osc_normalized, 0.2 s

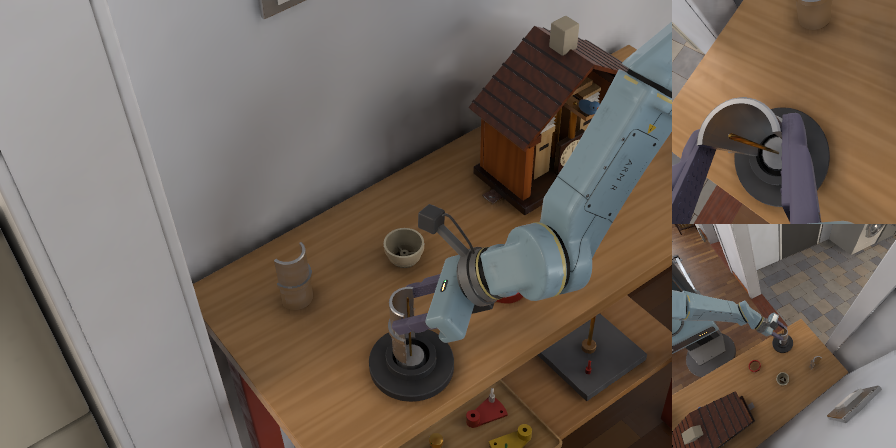R 501 445 124, 66 49 -57, 60 -80 1, 47. Camera -135 897 1080, 60 -34 -72, -56 -82 -9

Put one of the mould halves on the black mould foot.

[-0.001, 0.000, -0.063, 0.000, 0.000, 0.000, -0.15]
